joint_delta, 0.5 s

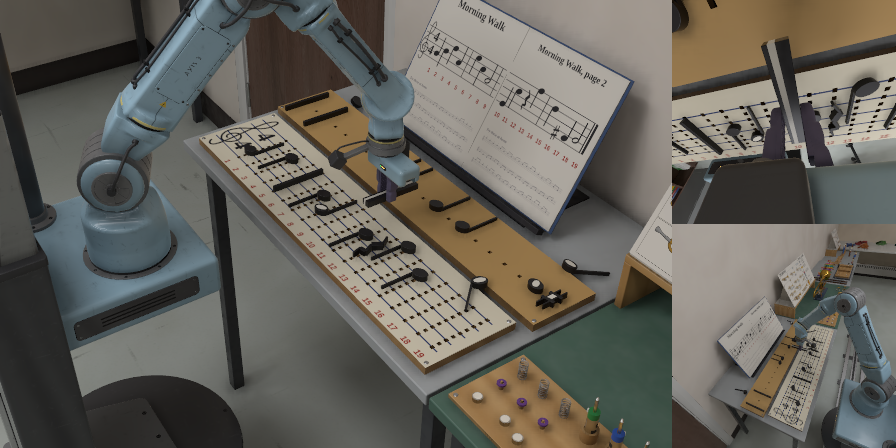R joints 27 32 8 112 -18 42 -26, 493 -172 63, 0 0 -100, 0 -100 0, 17. Torso joints 434. Base. Camera -312 -1283 1038, 42 67 -61, 84 -54 -1

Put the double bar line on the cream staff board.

R662538498419486549318492 B500500500
